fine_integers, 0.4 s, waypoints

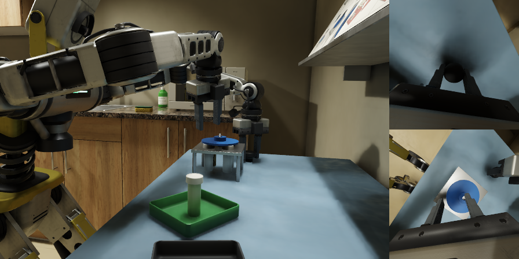R 443 73 967, -1 28 -96, 70 69 19, 50. L 566 244 842, 0 0 -100, 85 52 0, 42. Base. Camera 517 -711 1062, -14 98 -15, 99 14 2
44347,7301,96650,-11311,-27843,-3898,4973,56630,24440,84242,-15347,-27391,-5,4180,0,0,0

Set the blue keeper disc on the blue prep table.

46987,8870,97906,-15107,-24894,-2048,4973,56601,24434,84241,-15355,-27371,8,2991,-21,-1,1
